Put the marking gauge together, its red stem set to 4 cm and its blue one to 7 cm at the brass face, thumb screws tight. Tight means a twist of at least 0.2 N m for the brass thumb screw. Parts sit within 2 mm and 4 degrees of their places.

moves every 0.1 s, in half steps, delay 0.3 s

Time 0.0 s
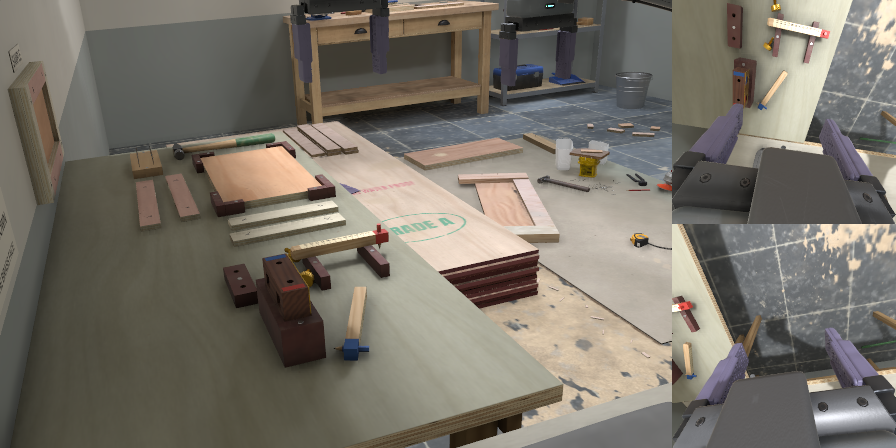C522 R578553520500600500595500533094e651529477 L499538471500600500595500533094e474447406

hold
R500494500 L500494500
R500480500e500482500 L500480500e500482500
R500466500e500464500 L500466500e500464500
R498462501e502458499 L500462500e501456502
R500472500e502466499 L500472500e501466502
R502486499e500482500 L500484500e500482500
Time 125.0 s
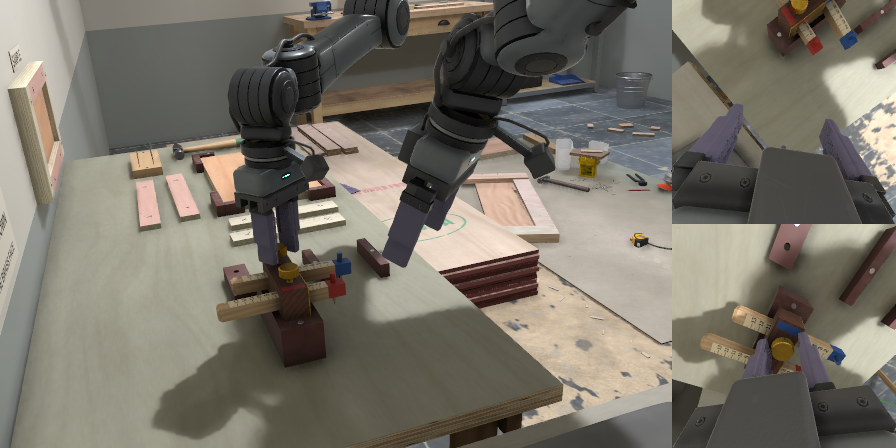C522 R474594452500600500556500583035e514525532 L516576418468593517547500588094e565472342

R500500500500394500500
R500500500500390500500
R498500501500392500500e475496492
R500500500500392500500
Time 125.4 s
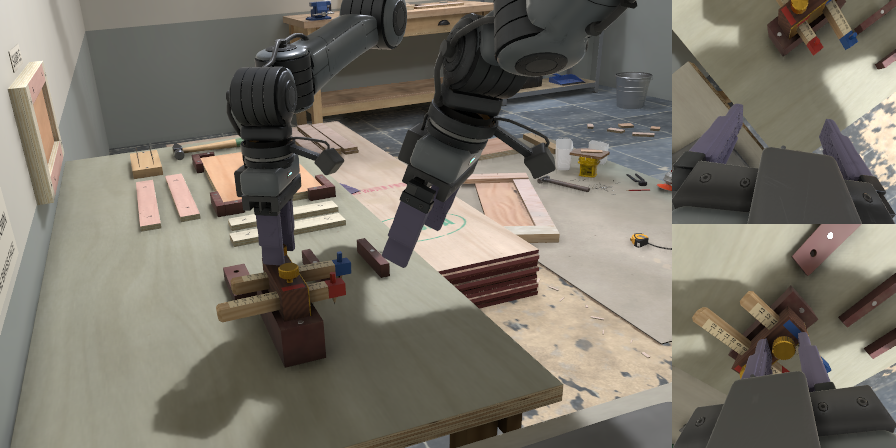C522 R474594451500600500515500599035e512525532 L516576418468593517547500588094e565472342

R500500500499392498500
R502500499501392498500
R499498498500392500500e458492484
R499500498500392500500
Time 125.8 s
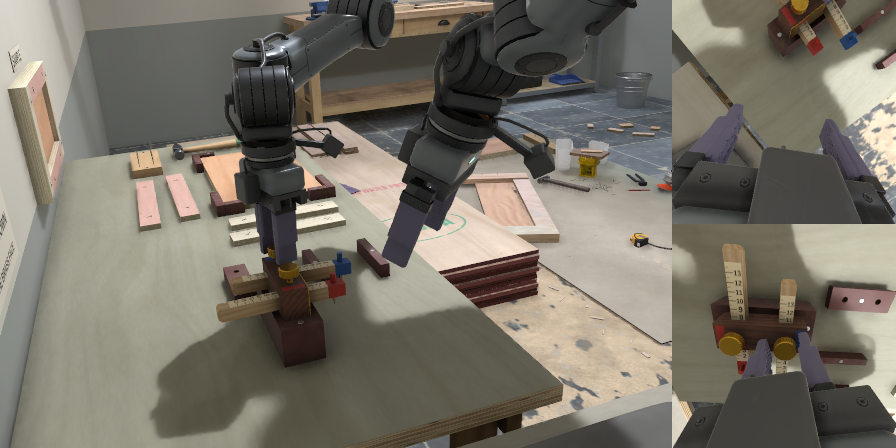C522 R474594452500600500429500570035e506524530 L516576418468593517547500588094e565472342

R499500502502392499500
R500500500502392499500
R499500498500392500500
R500500500499392498500
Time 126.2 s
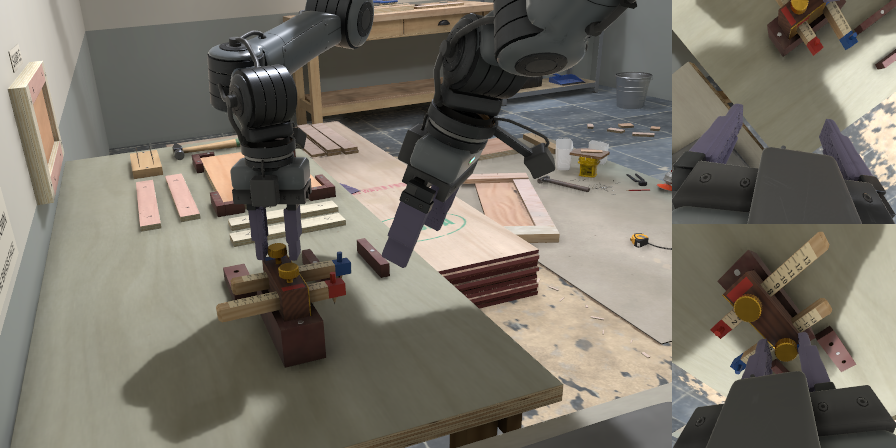C522 R473594451500600500400500494035e496522528 L516576418468593517547500588094e565472342

R501500502501392498500
R500500500500392500500
R500500500500392500500
R501500502500392500500
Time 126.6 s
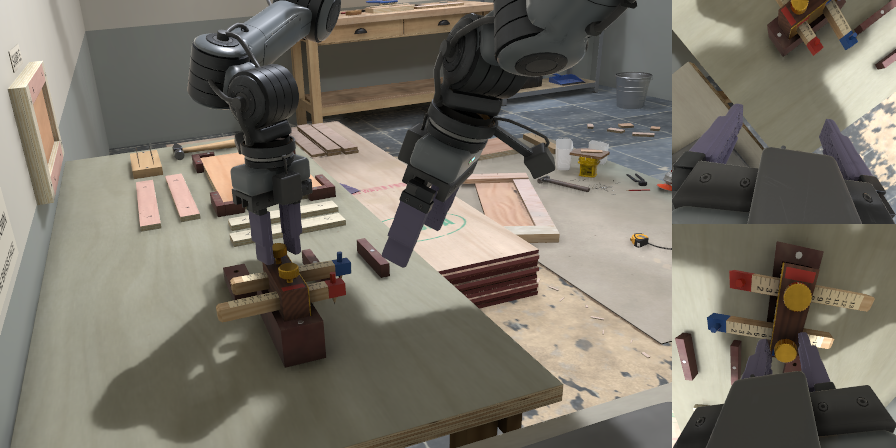C522 R474594451500600500438500422035e482517526 L516576418468593517547500588094e565472342

R499500498499392498500
R499500498500392500500
R500500500500392500500
R501500502500392500500
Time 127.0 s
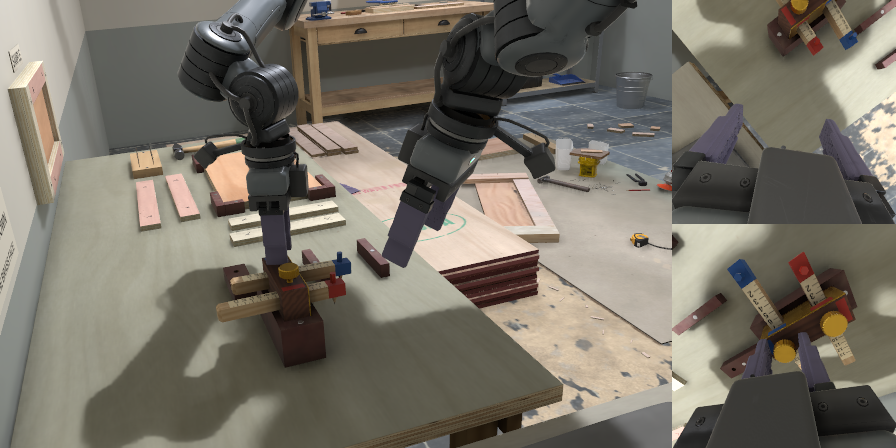C522 R474594451500600500516500401035e471511525 L516576418468593517547500588094e565472342

R500498500500390500500
R499498498500392500500
R499500498500392500500e475472484
R500500500500392500500
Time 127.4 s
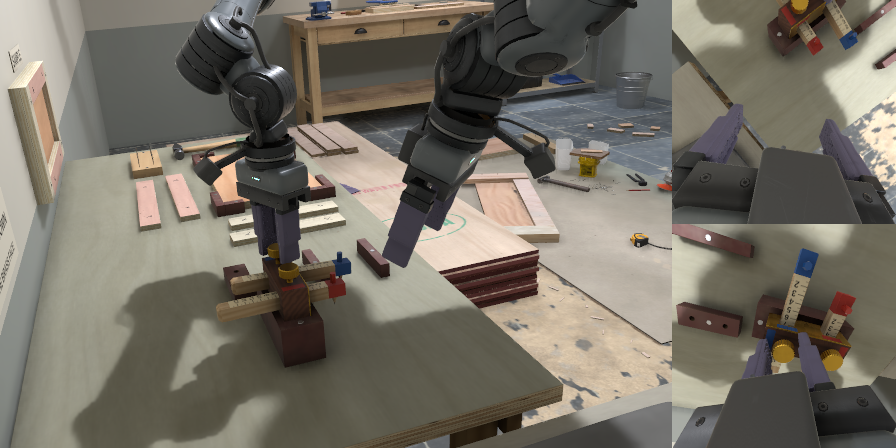C522 R473594452499600500584500446035e463504522 L516576418468593517547500588094e565472342

R502500499501392498500
R499500498501390498500
R500500500500390500500
R501500502500392500500
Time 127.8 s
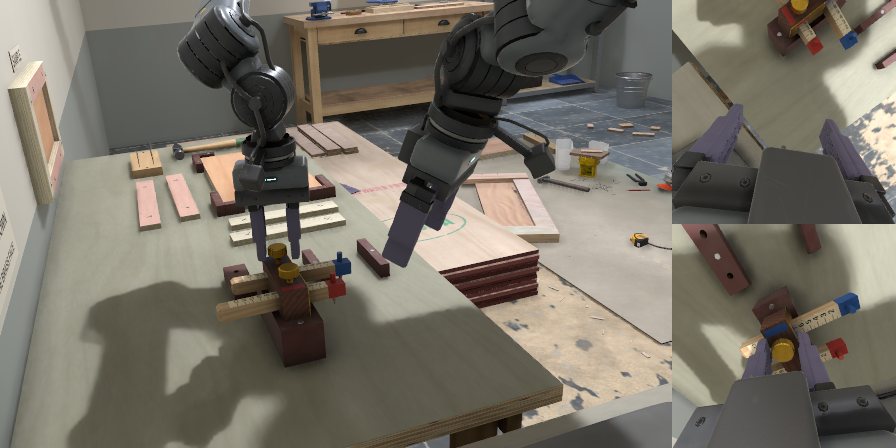C522 R474594451500600500597500526035e457497518 L516576418468593517547500588094e565472342

R502498499500392500500e482468480
R499498498500398500500
R500500500499436498500
hold
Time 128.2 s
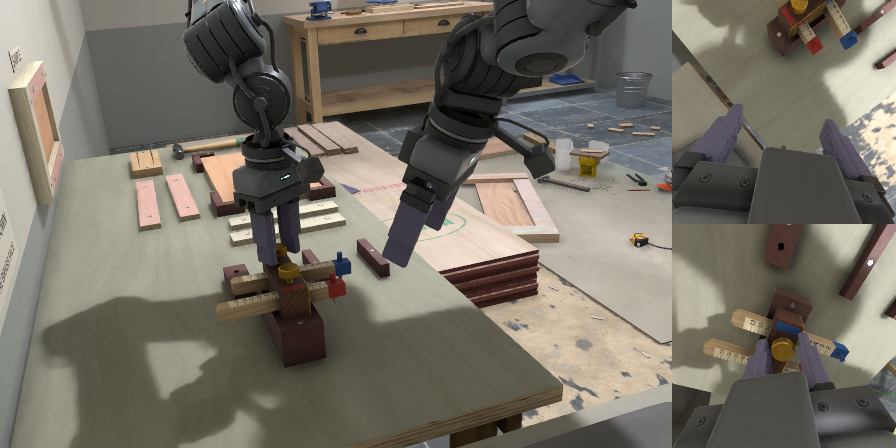C522 R473594451500600500546500589035e452489513 L516576418468593517547500588094e565472342

R501500502500498500500
hold
R500500500500502500466
hold
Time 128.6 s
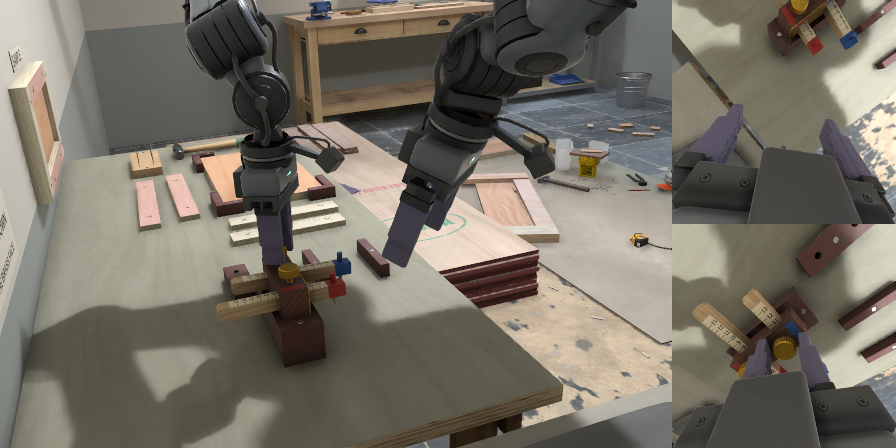C522 R473594451500600500519500598035e451487511 L516576418468593517547500588094e565472342

hold
hold
hold
hold
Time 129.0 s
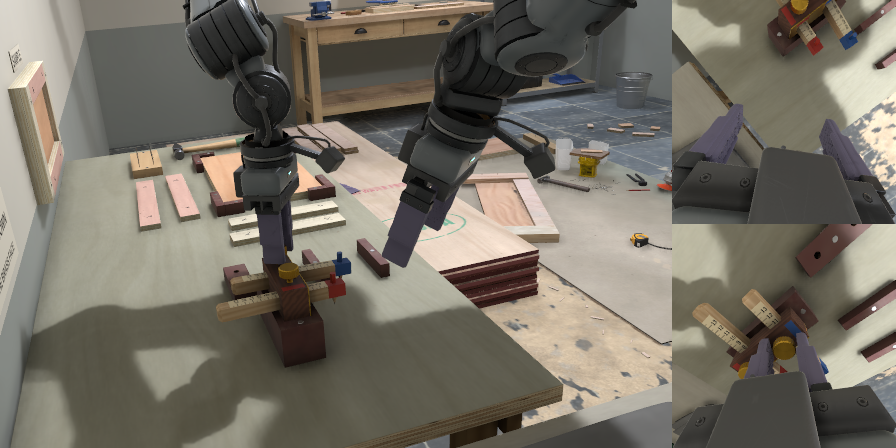C522 R473594451500600500520500598025e451487511 L516576418468593517547500588094e565472342

R500500500500506500500
R500500500500546500500
R500500500500588500500
R500500500500606500500
R500500500500608500500
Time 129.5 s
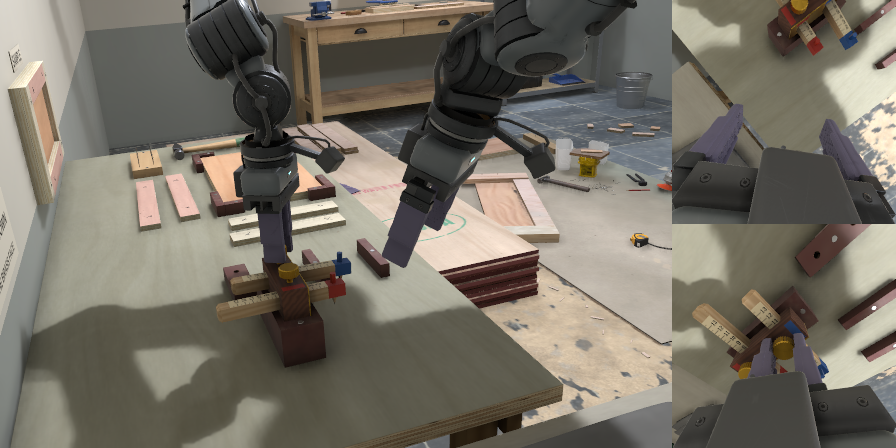C522 R473594451500600500526500597025e451488512 L516576418468593517547500588094e565472342

R501500502500610500500
R501500502500610500500
R501500502499608498500e531538521 L500500500
R501500502499608498500
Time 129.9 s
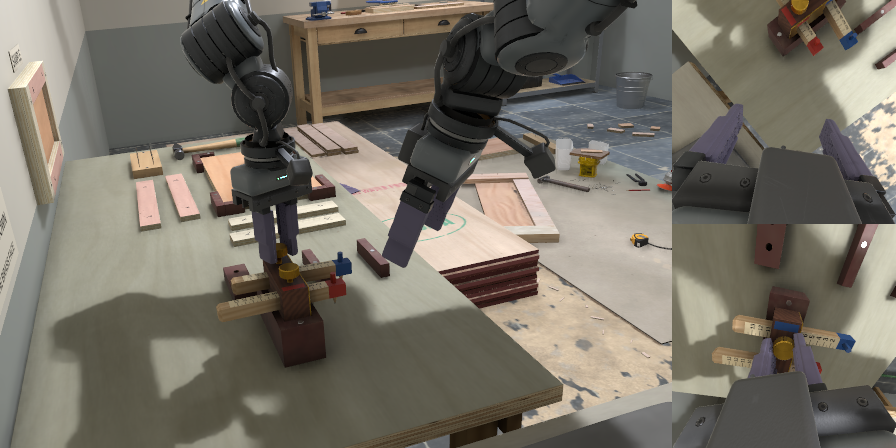C522 R473594451500600500587500549025e456496517 L516576418468593517547500588094e565472342

R502500501499610498500
R502502501501610498500
R502502501501608498500
R504500501499608498500
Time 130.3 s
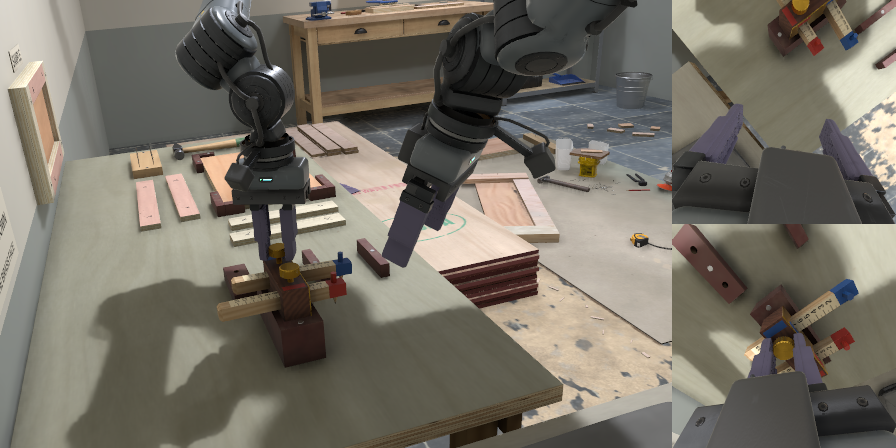C522 R473594451499600499595500468025e462503522 L516576418468593517547500588094e565472342

R504500501499610498500
R504500501499610498500
R504502499499608498500e548532508
R506502498499608498500
